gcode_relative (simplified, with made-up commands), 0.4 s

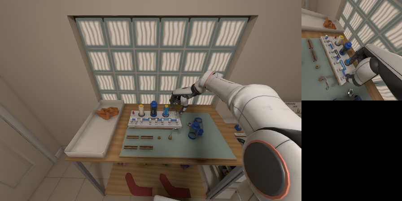R 602 101 233, 1 1 -100, 71 70 2, 25, tips 21 34 177, 30 100 178, 1 61 105, -14 57 94, -30 56 85. Base. Camera 27 173 697, 80 16 -58, 19 -98 0

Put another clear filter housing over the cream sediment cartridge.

G91 G1 X-22.5 Y-89.2 Z-18.8 A0.0 B0.0 C-3.6 S29.0
M100 (thumb) -0.1 -1.5 0.0
M100 (index) 0.1 2.4 0.1
M100 (ring) -1.4 0.5 0.6
